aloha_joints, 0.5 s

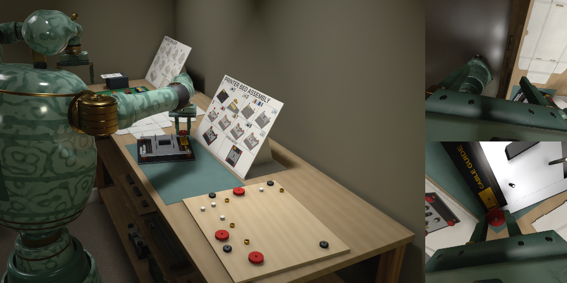R joints 98 11 -97 49 -117 98 -20, 644 -122 42, 0 0 -100, -48 88 0, 36. L joints 143 55 -118 108 149 -109 135, 463 286 239, 0 0 -100, 78 -62 0, 110. Torso joints 258. Base. Camera -659 -1074 720, 78 48 -41, 53 -85 1
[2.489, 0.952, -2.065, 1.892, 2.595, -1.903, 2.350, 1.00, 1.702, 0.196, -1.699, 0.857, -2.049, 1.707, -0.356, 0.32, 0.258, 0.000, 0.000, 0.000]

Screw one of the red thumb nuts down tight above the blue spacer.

[2.488, 0.953, -2.065, 1.893, 2.593, -1.902, 2.350, 1.00, 1.660, 0.206, -1.598, 0.866, -2.159, 1.758, 0.727, 0.23, 0.259, 0.000, 0.000, 0.000]
